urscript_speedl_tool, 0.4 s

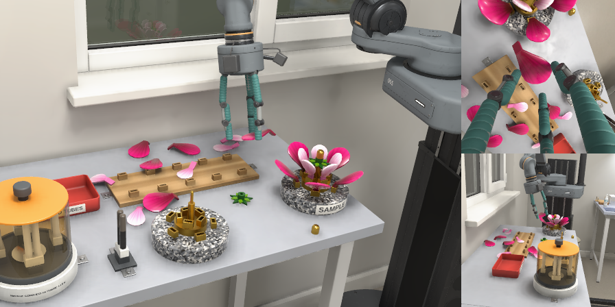R 80 589 1214, 15 96 -24, 62 -28 -73, 64. Base. Camera 746, 3 47 88, 100 -7 0

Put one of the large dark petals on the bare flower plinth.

speedl(in_tool([-0.106, 0.079, 0.001, -0.19, -0.11, -0.67]), a=5)
rq_move(152)
set_base([0.000, 0.000, 0.000])
